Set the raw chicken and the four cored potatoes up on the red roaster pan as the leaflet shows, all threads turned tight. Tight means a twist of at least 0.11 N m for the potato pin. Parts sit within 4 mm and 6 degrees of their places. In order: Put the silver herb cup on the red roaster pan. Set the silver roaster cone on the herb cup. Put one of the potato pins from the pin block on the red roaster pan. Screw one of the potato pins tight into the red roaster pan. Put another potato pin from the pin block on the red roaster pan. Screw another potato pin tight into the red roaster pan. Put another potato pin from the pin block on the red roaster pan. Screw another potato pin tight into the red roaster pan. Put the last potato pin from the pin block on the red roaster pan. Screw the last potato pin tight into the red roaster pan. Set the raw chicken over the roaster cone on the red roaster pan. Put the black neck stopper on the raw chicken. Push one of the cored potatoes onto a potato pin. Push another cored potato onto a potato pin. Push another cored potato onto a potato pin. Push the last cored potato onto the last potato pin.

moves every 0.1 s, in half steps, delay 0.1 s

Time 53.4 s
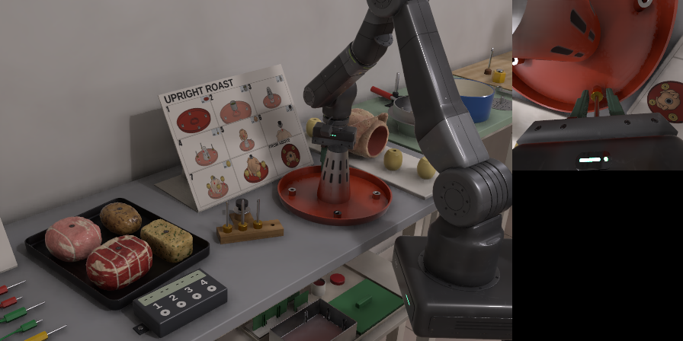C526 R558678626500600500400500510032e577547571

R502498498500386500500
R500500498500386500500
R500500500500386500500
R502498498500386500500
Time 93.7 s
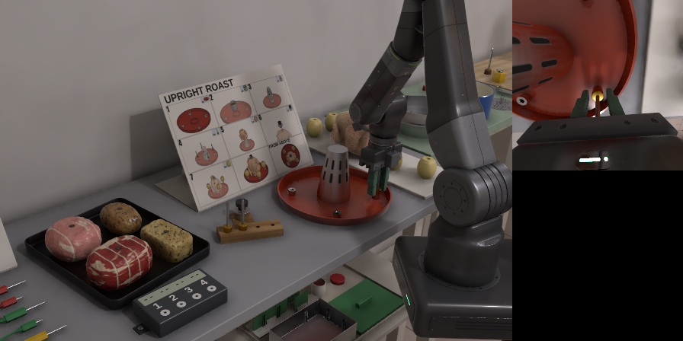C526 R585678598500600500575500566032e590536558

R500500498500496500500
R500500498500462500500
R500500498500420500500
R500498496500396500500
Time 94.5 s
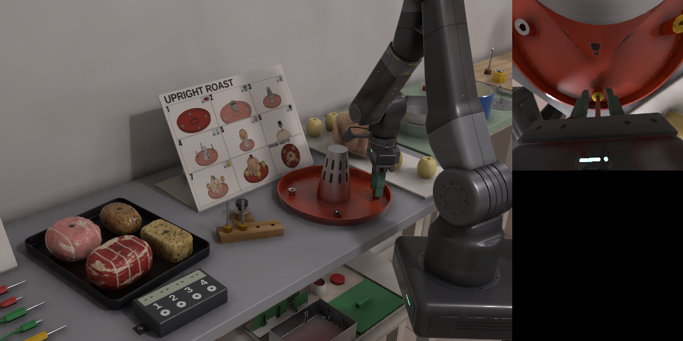C526 R584678598500600500475500597032e590536558

R502498498500390500500
R500500498500390500500
R500500498500394500500
R500498498500428500500
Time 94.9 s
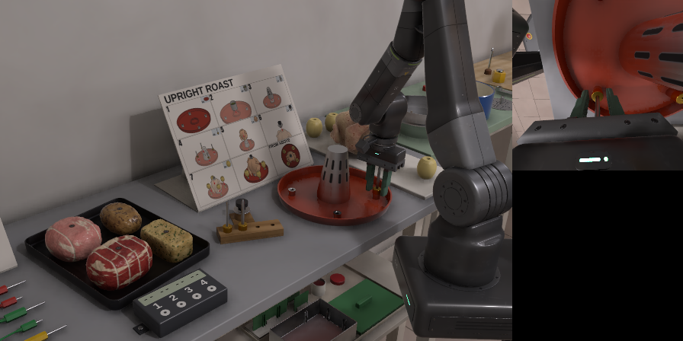C526 R585678598500600500413500549032e590536558

R500498498500470500500
hold
hold
R502500498502500500478
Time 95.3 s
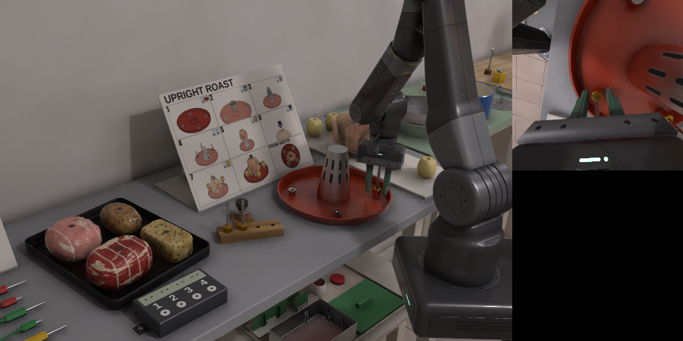C526 R585678598500600500407500537032e590536558

hold
R500498498500500500500
hold
hold
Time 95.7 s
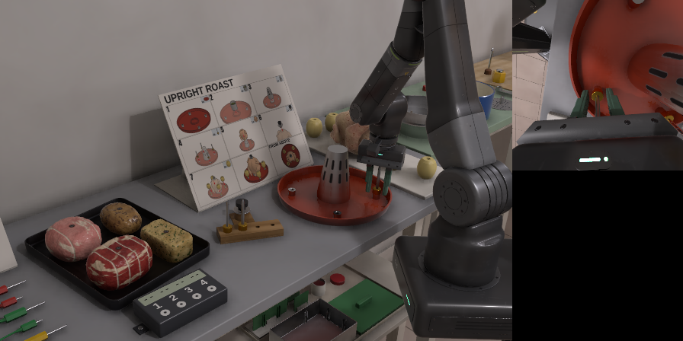C526 R585678598500600500407500537021e590536558

hold
R500500498500504500500
R500500498500538500500
R500500498500580500500
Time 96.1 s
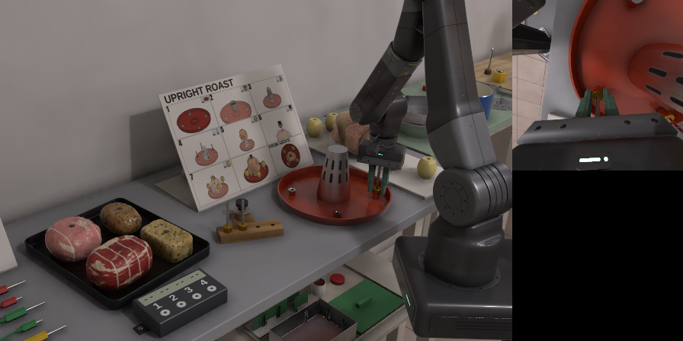C526 R585678598500600500412500547021e590536558

R500500498500604500500
R500500498500610500500
R500500498500610500500
R500500498500610500500
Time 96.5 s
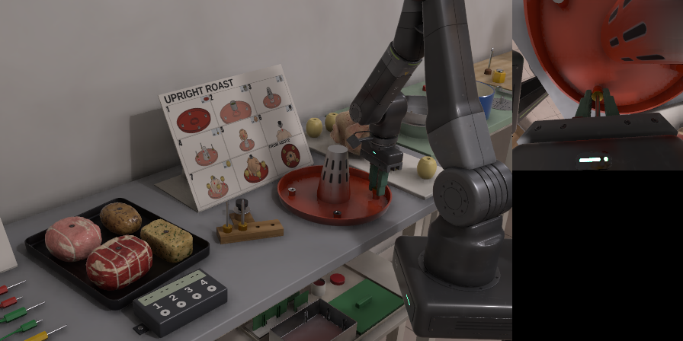C526 R585678598500600500471500596021e590536558

R500500498500610500500
R500500498500612500500
R500500498500612500500
R502500498500610500500
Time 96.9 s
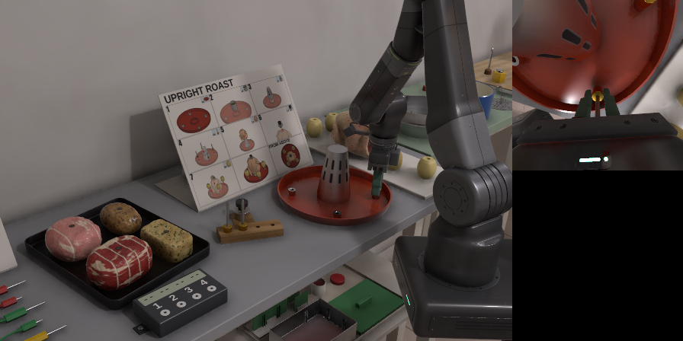C526 R585678598500600500549500587022e590536558

R502500496500576500500
R500500496500532500500
hold
R500500498500502500500
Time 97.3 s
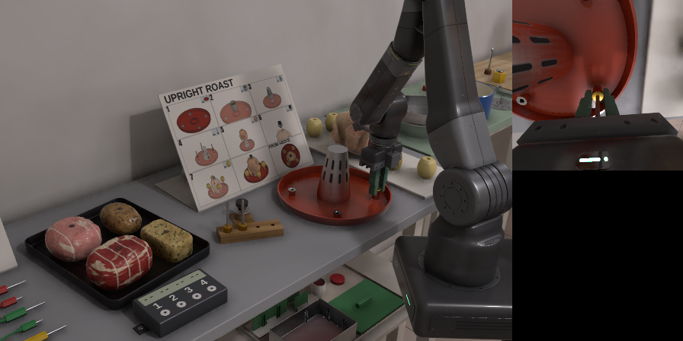C526 R585678598500600500575500566021e590536558

hold
R500500498500502500515
hold
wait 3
R500498498500500500500
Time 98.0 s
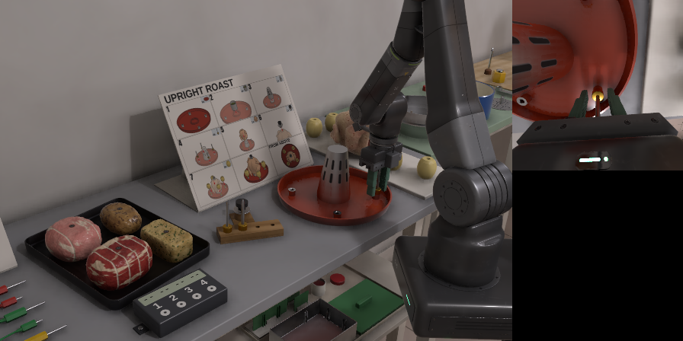C526 R585678598500600500576500566036e590536558

R500496498
R500474498
R500446498500496500500
R502418498500468500500
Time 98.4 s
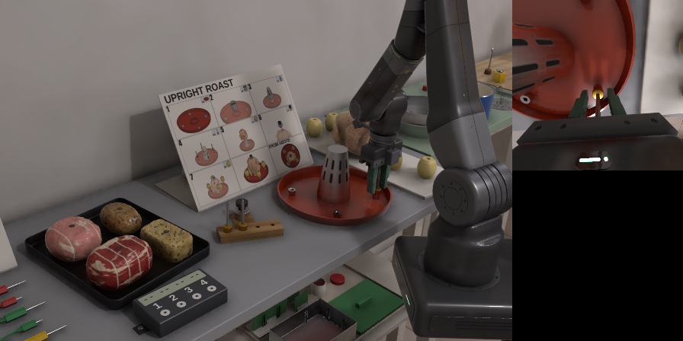C526 R585672598500600500575500566036e593533553

R500398498500436500500
R498388496500420500500
R493390493500416500500
R465414480500414500500
